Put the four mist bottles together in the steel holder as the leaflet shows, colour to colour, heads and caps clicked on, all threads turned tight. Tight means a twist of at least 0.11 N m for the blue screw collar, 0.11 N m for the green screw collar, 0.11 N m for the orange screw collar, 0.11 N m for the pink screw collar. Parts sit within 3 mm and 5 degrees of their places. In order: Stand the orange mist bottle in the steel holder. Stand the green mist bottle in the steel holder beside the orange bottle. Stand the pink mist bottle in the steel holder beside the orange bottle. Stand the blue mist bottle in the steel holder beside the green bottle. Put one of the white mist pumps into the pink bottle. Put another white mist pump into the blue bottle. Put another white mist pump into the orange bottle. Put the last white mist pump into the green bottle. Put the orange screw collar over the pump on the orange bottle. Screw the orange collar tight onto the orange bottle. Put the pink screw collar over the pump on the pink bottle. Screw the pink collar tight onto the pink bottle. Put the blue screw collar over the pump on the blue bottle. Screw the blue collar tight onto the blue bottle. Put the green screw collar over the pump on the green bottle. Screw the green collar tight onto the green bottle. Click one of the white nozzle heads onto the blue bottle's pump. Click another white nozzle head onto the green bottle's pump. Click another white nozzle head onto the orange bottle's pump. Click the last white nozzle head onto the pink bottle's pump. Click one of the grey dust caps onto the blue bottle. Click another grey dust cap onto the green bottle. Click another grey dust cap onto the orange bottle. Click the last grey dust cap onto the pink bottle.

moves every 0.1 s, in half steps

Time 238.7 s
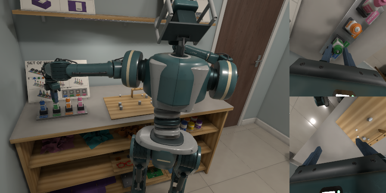C526 R558605541499600500401499516110e627564514 L368643497499600499577500436034e412569439

hold
L500500500500496500500
hold
hold
L500500500500502500479
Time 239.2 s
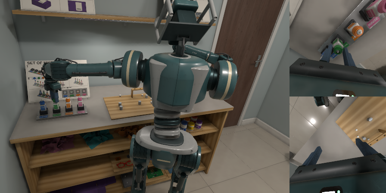C526 R558605541499600500401499516110e627564514 L368643497499600500580500440034e412569439

hold
hold
hold
L500500500500506500500
L500500500500544500500
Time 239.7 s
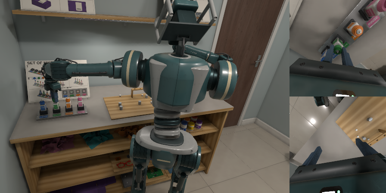C526 R558605541499600500401499517110e627564514 L368643497499600500577500436025e412569439

L500502500500586500500
L500502500500606500500e500508500
L500502500500610500500
L500502500500610500500
L500502500500612500500
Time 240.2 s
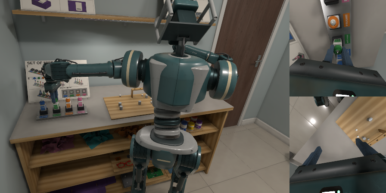C526 R558605541499600500401499516110e627564514 L368643497499600500491500400025e413569439

L498502501500610500500
L498502501500610500500e500506500
L498502501500610500500
L501502502501610502500
L501502502501610502500
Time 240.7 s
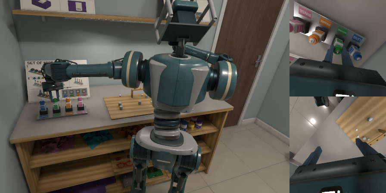C526 R558605541499600500401499516110e627564514 L368643497500600500411500453025e413570439

L501502502500612500500
L499502502500610500500e501506502
L499502502500612500500
L500502500500610500500
L500502500501610502500
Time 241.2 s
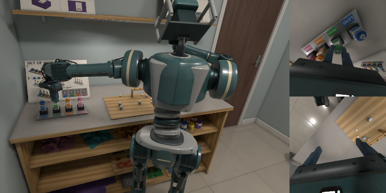C526 R558605541499600500401499516110e627564514 L368643497500600499413500550025e412570440

L500502500501610502500
L498502501500610500500e500508500
L498502501500610500500
L498502501500610500500
L500502500501612502500
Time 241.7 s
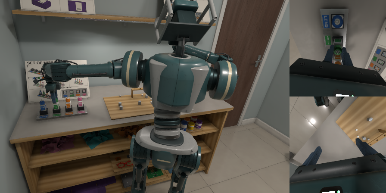C526 R558605541499600500401499517110e627564514 L368643497500600499495501600025e412571440

L500502500501610502500
L500502500500610500500
L498502501500602500500e500508500
L499502502500566500500
L500502500502526499500
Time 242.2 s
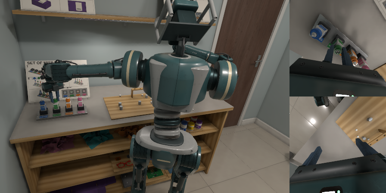C526 R558605541499600500401499516110e627564514 L368644497499600499568501574025e413571439

L500502500
hold
L501502502500500500510
L501502502500500500509
L500502500
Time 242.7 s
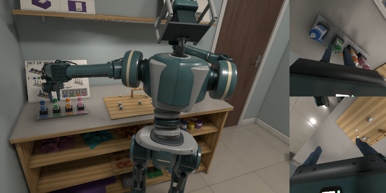C526 R558605541499600500401499516110e627564514 L368644497499600499568501573034e413571439

hold
L500500500500492500500
L500498500500454500500
L500498500500412500500
L500498500500390500500
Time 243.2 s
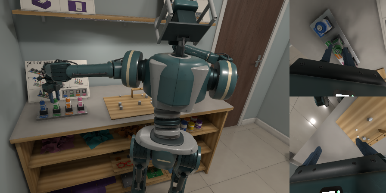C526 R558605541499600500401499517110e627564514 L368644497499600499532501595034e413570439

L500500500500386500500e500502500
L500500500500386500500
L500500500500388500500
L500500500500386500500
L500500500500386500500e502500499
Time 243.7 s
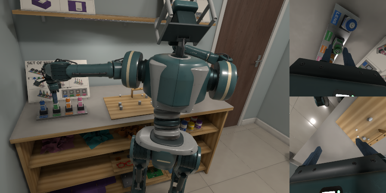C526 R558605541499600500401499517110e627564514 L368644497500600499435500576034e412570440

L500500500500388500500
L500500500500386500500
L500502500500384500500e501504498
L501500502501384502500
L500500500500386500500
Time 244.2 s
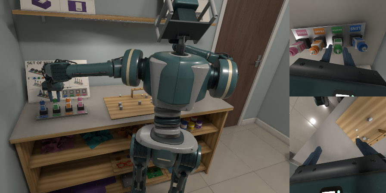C526 R558605541499600500401499516110e627563514 L368644497499600499402499482034e413570439

L500500500500388500500
L500500500500388500500e500502500
L500500500500386500500
L500500500500386500500
L500500500500386500500
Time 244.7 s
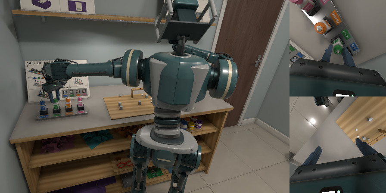C526 R558605541499600500401499517110e627564513 L368644497499600499464499407034e412570440

L500500500502386499500e499502498
L500500500502386499500
L499498498500386500500
L500498500500386500500e500502500
L500500500500386500500
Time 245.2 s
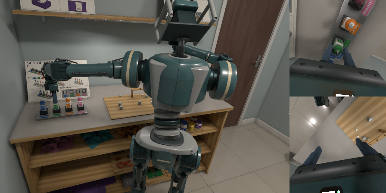C526 R558605541499600500401499516110e627564514 L368643497500600500562500422034e412569439

L500502500500386500500
L500500500500386500500
L500500500500388500500e502500499
L500500500500386500500
L500502500500394500500
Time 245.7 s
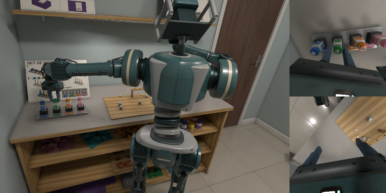C526 R558605541499600500401499516110e627563514 L368644497500600500599500513034e412569440

L500502500500432500500
L501498502500474500500
hold
hold
L500500500500500500480
L500500500500508500500
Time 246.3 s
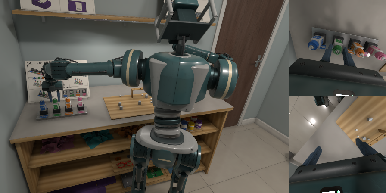C526 R558605541499600500401499516110e627564514 L368643497500600500594500533032e412568440

L499500498500546500500
L500502500500588500500e503504495
L500502500501610502500
L500502500500614500500
L498502501500614500500e500504500
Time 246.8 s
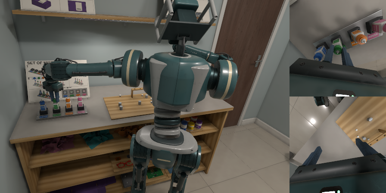C526 R558605541499600500401499517110e627564514 L368644497500600500592500462025e412569440

L498502501500614500500
L498502501501614502500
L498502501501614502500
L498502501500614500500e501508498
L498502501500612500500
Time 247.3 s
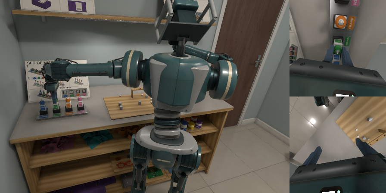C526 R558605541499600500401499516110e627564514 L368644497500600499514500401025e412570440

L500502500500614500500
L500502500500614500500
L501502502500614500500
L499502502500614500500
L501502502500614500500e500508500
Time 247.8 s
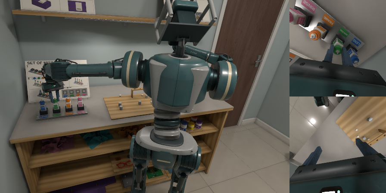C526 R558605541499600500401499516110e627564514 L368644497499600499422499438025e412569440

L501502502500614500500
L500502500500614500500
L500502500500614500500
L500502500500612500500
L500502500499612498500
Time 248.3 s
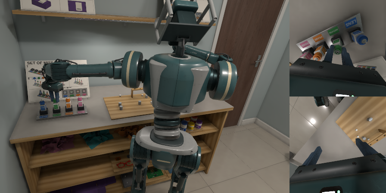C526 R558605541499600500401499516110e627565514 L368644497499600499406499535025e412570439

L500502500499614498500e502504499
L500502500500614500500
L500504500500614500500
L500502500500612500500e500506500
L500502500500614500500
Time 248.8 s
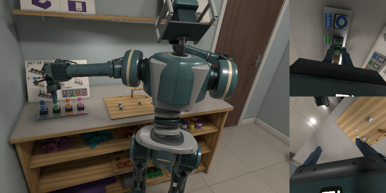C526 R558605541499600500401499517110e627564514 L368644497499600499482500598025e413571439

L500502500500614500500
L500502500500614500500
L500502500500606500500
L500502500500566500500e500506500
L500502500500526500500
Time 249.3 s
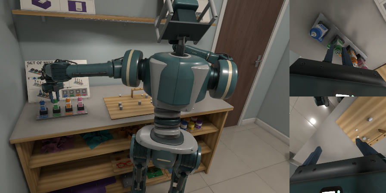C526 R558605541499600500401499517110e627564514 L368644497499600500566501575025e413571439

hold
hold
L500502500500500500510
L500502500500500500509
hold
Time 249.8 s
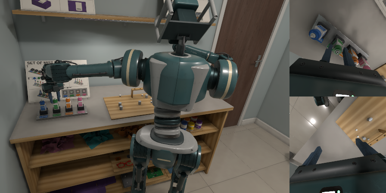C526 R558605541499600500401499516110e627564514 L368645497499600500568501573034e413571439

hold
L500500500500492500500
L500498500500454500500
L500498500500412500500
L500498500500390500500
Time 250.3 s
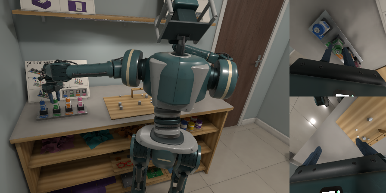C526 R558605541499600500401499517110e627564514 L368644497499600500541501591034e413571439

L500500500500386500500e500502500
L500500500500386500500
L500500500500388500500
L500500500500386500500e500500500
L500500500500386500500
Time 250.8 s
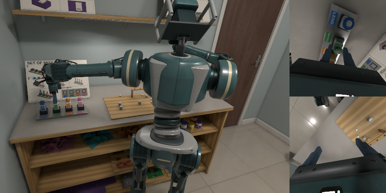C526 R558605541499600500401499516110e627564514 L368644497500600499443500582034e412570439

L500500500500386500500
L500500500500388500500e500504500
L500500500500386500500
L500500500500386500500
L500500500500386500500
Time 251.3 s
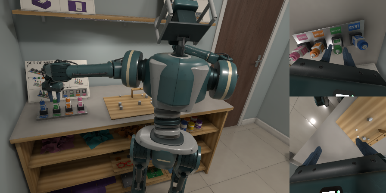C526 R558605541499600500401499516110e627564514 L368644497500600499400500493034e412570439

L501500502500386500500
L500500500500386500500e500504500
L500500500500386500500
L499500498500386500500
L500500500500386500500
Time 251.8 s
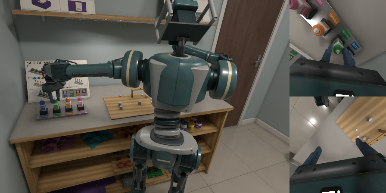C526 R558605541499600500401499516110e627564514 L368644497500600499455499411034e412570440

L500500500501386502500e501498498
L500500500501386502500
L500500500502386499500
L500502500502386499500e500500500
L500500500500386500500
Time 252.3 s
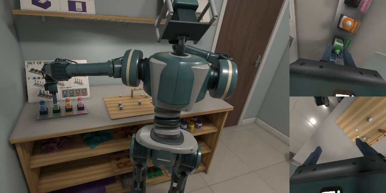C526 R558605541499600500401499516110e627564514 L368644497499600500554500416034e412569440

L500500500500386500500e500500500
L500500500500386500500
L500500500500388500500
L500500500500388500500e500502500
L500500500500394500500
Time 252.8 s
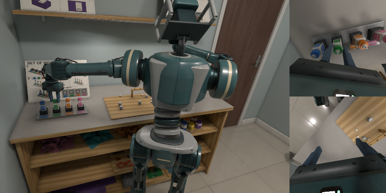C526 R558605541499600500401499517110e627564514 L368644497499600499600501503034e412569440

L500500500500432500500
L500498500500474500500
hold
L500500500
L500502500500500500479
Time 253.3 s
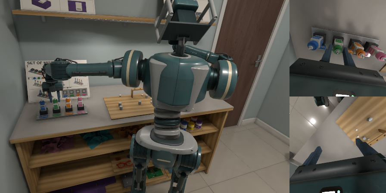C526 R558605541499600500401499516110e627564514 L368644497500600499594501533034e412569440

hold
hold
hold
L500500500500508500500
L500500500500546500500
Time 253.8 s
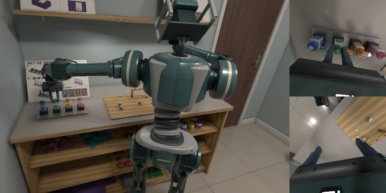C526 R558605541499600500401499516110e627564514 L368644497500600499596501528025e412569440

L500500500500586500500
L500500500500608500500
L500500500500612500500e501506498
L500502500500612500500
L500502500500612500500
